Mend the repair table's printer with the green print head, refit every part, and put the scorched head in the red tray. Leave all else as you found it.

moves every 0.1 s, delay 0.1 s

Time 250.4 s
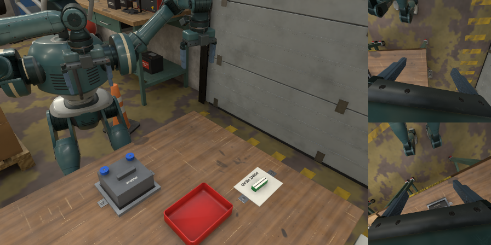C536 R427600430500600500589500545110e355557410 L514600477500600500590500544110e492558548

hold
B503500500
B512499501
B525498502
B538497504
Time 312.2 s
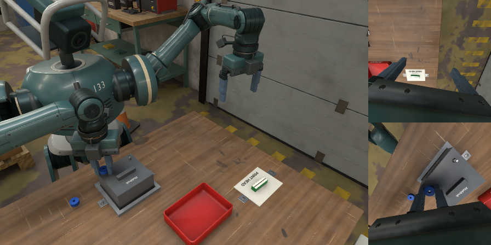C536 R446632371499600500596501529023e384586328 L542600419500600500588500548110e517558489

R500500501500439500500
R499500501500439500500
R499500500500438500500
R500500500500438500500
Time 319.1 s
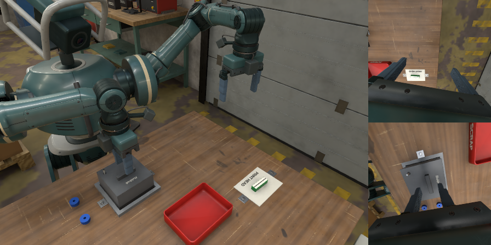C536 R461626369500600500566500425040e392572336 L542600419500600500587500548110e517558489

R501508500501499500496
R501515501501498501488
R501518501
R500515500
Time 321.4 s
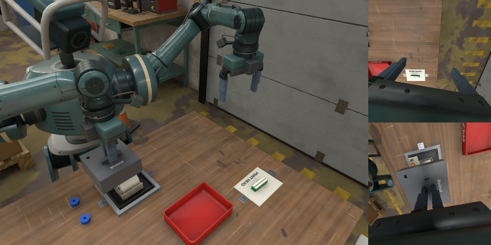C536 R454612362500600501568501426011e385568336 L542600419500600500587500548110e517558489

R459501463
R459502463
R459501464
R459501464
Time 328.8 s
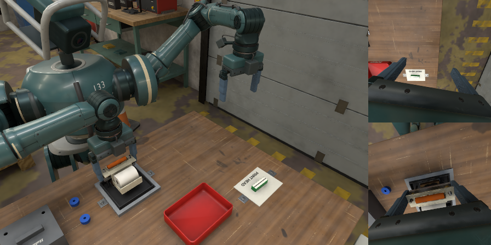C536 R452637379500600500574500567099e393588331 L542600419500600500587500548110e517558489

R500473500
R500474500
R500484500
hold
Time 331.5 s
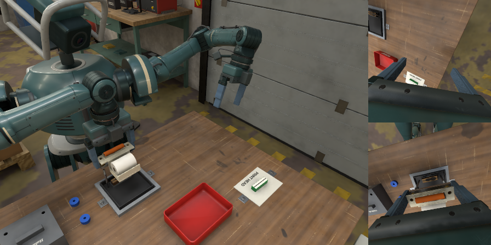C536 R452626379500600500574500567099e393581333 L534616426473593474565537566110e521588506

L482510486497501508500e511525495
L480508484497501508500e512524491
L478507483498503507500e512520489
L476505482498504505500e513518486
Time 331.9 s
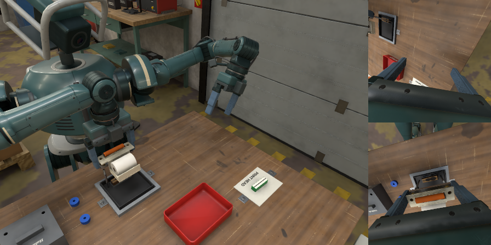C536 R452626379500600500574500567099e393581333 L526619419463588470562547563110e526598502

L475503482499504504500e513515484
L475500483500505503500e514511482
L474499484501505502500e513507481
L474498485501505501500e512503480
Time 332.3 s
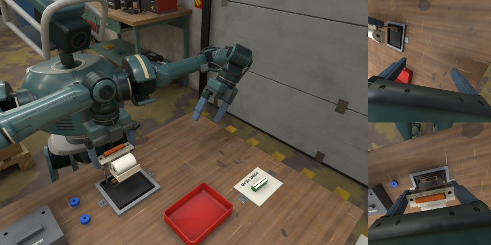C536 R452626379500600499574500567099e393581333 L515620412457586473564550558110e531602495

L474498487502505500500e511501479
L475497489503505498500e511498477
Re500499501 L477497491503505497500e509493479
L478497493503505496500e507489480
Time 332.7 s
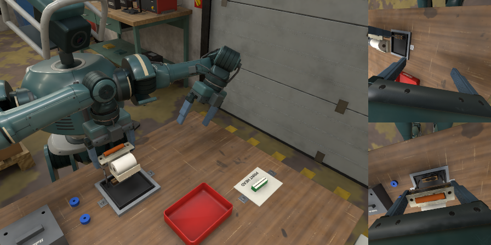C536 R452626378500600499574500567099e393581333 L505619407457588480569547556110e536602486

Re500499501 L479496495504504494500e506483481
L480496497505503493500e504480482
L485497499505501492500e503482486
L487498501504501492500e501482487
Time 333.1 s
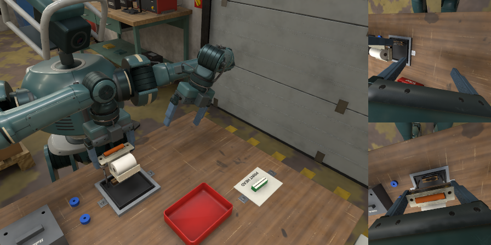C536 R452626379500600500574500567099e393581333 L497618406463592487574538555110e537597480

L489498502504500492500e499479491
L491499503504499492500e497478493
L494499504504498491500e496478495
L496499505504498491500e496480496
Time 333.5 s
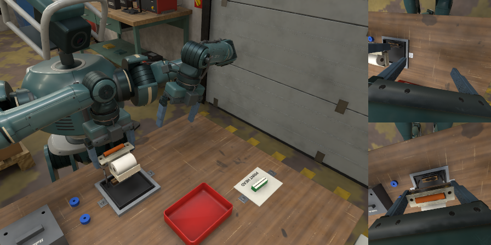C536 R452626379500600500574500567099e393581333 L493618407476597493578523558110e537586475

L498499505503498492500e495481498
L499499506503497492500e494482500
L500499506503496493500e494483501
L500499505502496493500e494484501
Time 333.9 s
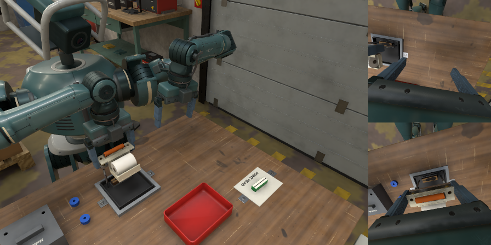C536 R452626379500600500574500567099e393581333 L492617409487599496578513561110e535580475

L501500505502497494500e494486501
L501500505502497495500e494488502
L501499505502497495500e495490502
L501499504501497496500e495491502
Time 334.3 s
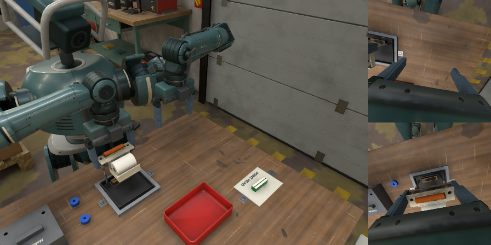C536 R452626379500600500574500567099e393581333 L492617411495600499575504565110e533574475

L502499503501498497500e496493502
L501499502500499498500
L501500501500499498500
hold
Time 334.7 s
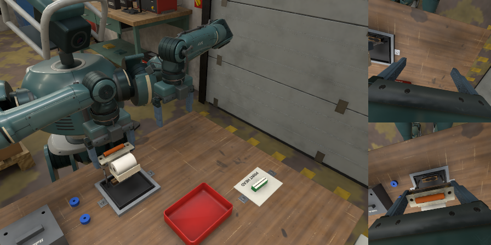C536 R452626379500600499574500567099e393581333 L493617412500600500574500568110e531571476

L500500500
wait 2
R490499490
R479499480
R473499475
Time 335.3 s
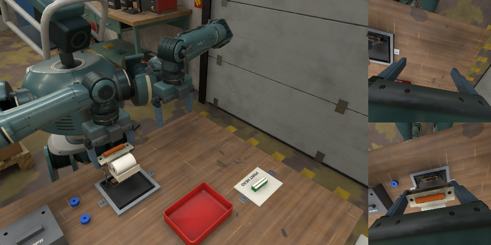C536 R451626377500600499574501567099e391581332 L493617412500600500574500568110e531571476

R473499475
R474499476
R474498476
R474498476
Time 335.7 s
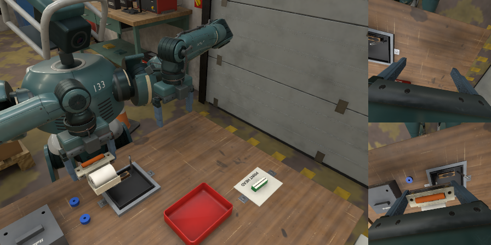C536 R439625365500600500574500567099e373585326 L493617412500600500574500568110e531571476

R475498476 L498500498500500500490
R474499475 L485502484e498486478
R474499475e465504500 L470505468501500500483e497476454
R474499475e463496504 L462506460501500501500
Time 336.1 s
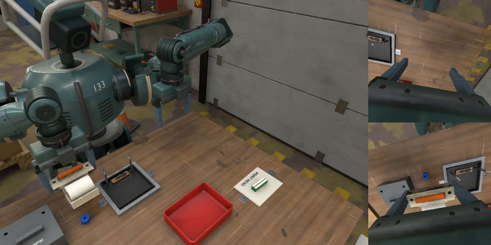C536 R428625355500600500574500567099e358588325 L489617408500600500573500568096e530565467

R474498476e464495506 L461506460500500501488
R474498477e467501506 L462506460500500501500
R474499476e469506506 L462506460500501501488
R475499475e471506507 L462506459
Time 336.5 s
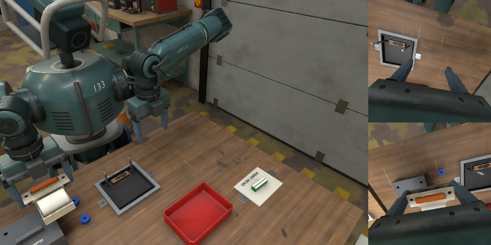C536 R418624346500600499574500567099e347587327 L475619393499600501573499568079e524556449

R476498477 L463506461500500501492
R485498486 L469509467
L477512475
R500500500 L488509486
